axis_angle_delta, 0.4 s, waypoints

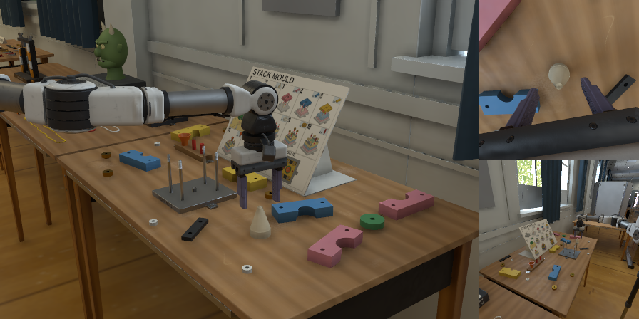R 694 -468 87, 1 0 -100, -97 26 -1, 68. Base. Camera -32 -1284 564, 60 73 -33, 77 -64 -2

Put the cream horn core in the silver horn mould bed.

position: 0.0 0.2 -7.0
